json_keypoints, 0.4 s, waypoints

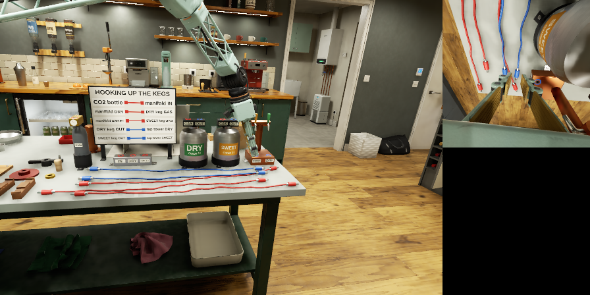R 975 490 105, 32 -3 -95, 7 100 -1, 29. Camera 613 -580 497, 18 93 -33, 98 -18 5
{"arm": {"points": [936.6, 494.1, 218.6, 973.7, 465.8, 105.4, 977.0, 514.8, 104.8]}}

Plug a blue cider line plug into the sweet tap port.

{"arm": {"points": [962.1, 492.8, 141.8, 1001.6, 465.8, 29.1, 1004.5, 514.9, 29.1]}}
